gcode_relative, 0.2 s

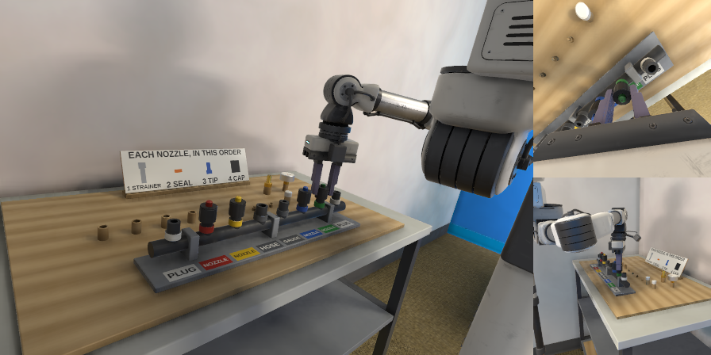R 529 -51 104, 0 -1 -100, -41 -91 1, 28. Base. Camera 76 496 312, 74 -61 -28, -60 -79 14

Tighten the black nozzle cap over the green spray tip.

G91 G1 X0.0 Y0.0 Z0.0 A0.1 B0.2 C-25.6 S20.6
